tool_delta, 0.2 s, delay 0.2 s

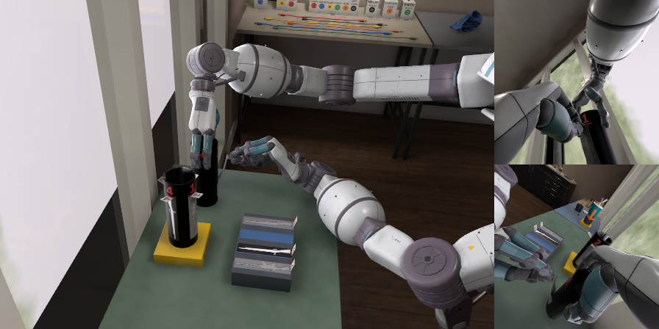R -85 682 1009, 1 100 1, -13 1 -99, 66, tips 22 14 154, 30 99 154, 5 101 154. L -3 689 1005, -99 15 -7, 14 96 23, 0, tips 21 -50 152, 25 -67 154, 9 -56 78. Camera 846, 2 58 82, 100 -4 0

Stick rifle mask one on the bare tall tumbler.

R500500503500500500485t500520498i500489498m500491499 L500502498500500500501t502494498i501506498m500500500
